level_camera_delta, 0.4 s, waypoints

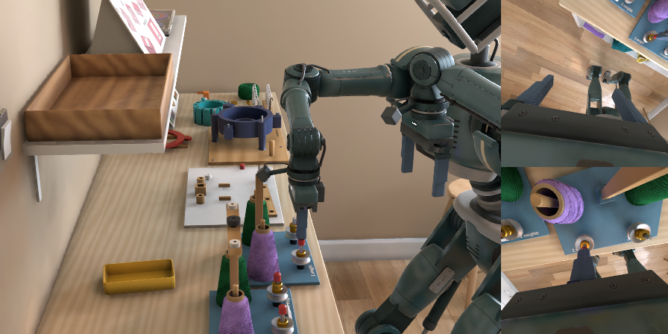R 108 733 1482, -1 100 0, -8 0 100, 0. L 314 529 1295, 0 100 0, -27 0 96, 110. Base. Camera 830, 0 36 93, 100 0 0

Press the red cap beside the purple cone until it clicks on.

R500513500500500500501 B500500500
